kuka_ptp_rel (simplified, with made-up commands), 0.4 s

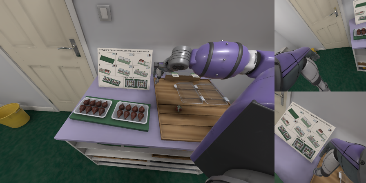R joints 23 91 0 124 47 -62 78, 488 -398 963, 18 5 -98, 86 -50 13, 25, tips 15 19 125, 15 75 125, 7 43 74, -10 40 66. L joints 31 67 54 115 79 -112 7, 349 471 1112, 1 0 -100, -100 0 -1, 96, tips 15 12 123, 21 -106 124, 4 -106 125, -13 -107 122. Torso joints 399. Base. Head -34 42. Camera 165 -47 1284, 61 -42 -67, -57 -83 0

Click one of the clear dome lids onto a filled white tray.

R: PTP_REL {A1 24.72, A2 -16.99, A3 -20.28, A4 -4.40, A5 -2.52, A6 -7.46, A7 -4.11}
L: PTP_REL {A1 0.40, A2 -0.16, A3 -0.24, A4 0.03, A5 -0.17, A6 -0.22, A7 -0.06}
